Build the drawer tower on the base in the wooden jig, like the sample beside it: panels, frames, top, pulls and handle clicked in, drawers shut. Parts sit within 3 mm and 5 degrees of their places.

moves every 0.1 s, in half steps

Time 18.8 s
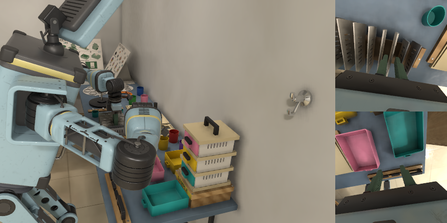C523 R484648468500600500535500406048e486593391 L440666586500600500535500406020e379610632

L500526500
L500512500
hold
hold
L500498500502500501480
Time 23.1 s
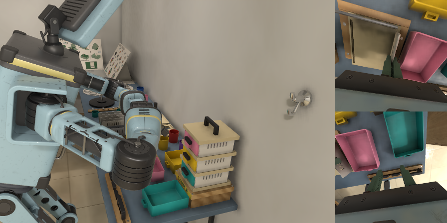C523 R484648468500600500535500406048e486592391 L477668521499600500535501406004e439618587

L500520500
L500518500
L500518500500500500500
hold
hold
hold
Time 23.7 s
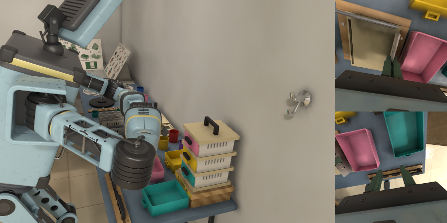C523 R484648468500600500535500406048e486592391 L477668521499600501535501406004e439619587

L500510500500500500516
L500502500
hold
L500494500
hold
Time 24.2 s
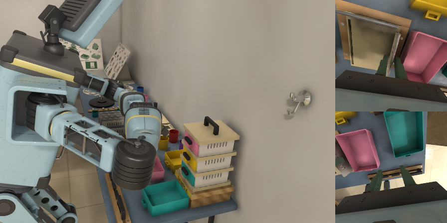C523 R484648468500600500535500406048e486592391 L477669521499600501535501406020e439619587

hold
hold
L502484501
L499468502
L498454506
L492450514
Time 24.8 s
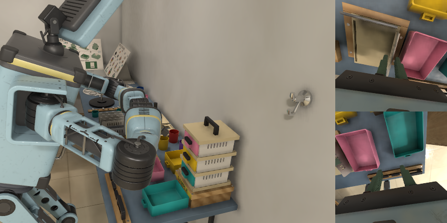C523 R484648468500600500535500406048e486592391 L477663522500600500535501406020e440617588

L481464538e489480539
L467486558e471488558
L457498578
L452502586
L449506592
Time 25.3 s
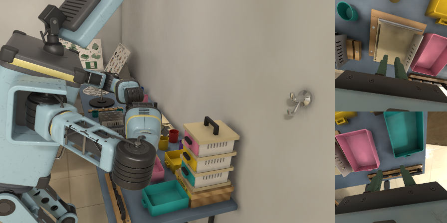C523 R484648468500600500535500406048e486592391 L468658538500600500535500406020e430614604

L449504592
L447504591
L450504590e416480568
L449504592502500501500
L449502592
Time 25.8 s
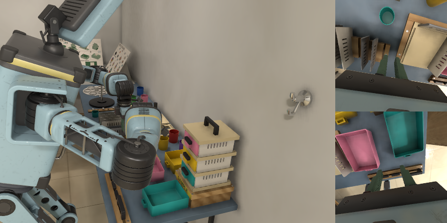C523 R484648468500600500535500406048e486592391 L454659563500600500535500406020e407610624

L447504591
L450502590
L451502588
L453504583
L466502560
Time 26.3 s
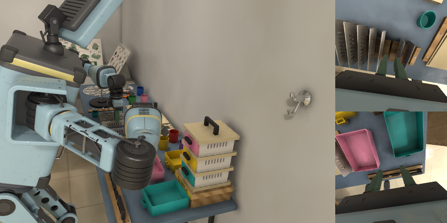C523 R484648468500600500535500406048e486592391 L441660587500600500535500406020e380603634

L479502537
L491502518
L496500509
hold
hold
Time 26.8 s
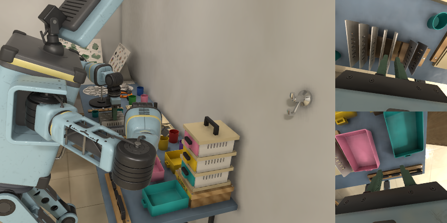C523 R484648468500600500535500406048e486592391 L438660593499600500535500406020e374600635

hold
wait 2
L500518500
L500538500
L500546500
L500540500
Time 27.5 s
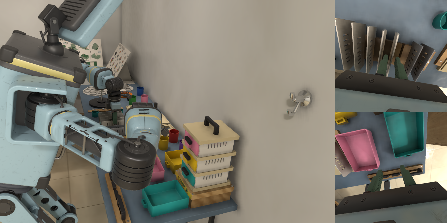C523 R484648468500600500535500406048e486592391 L438667593499600500535500406020e374603635

L500526500e504502500
L500512500
hold
hold
L500498500500500500480
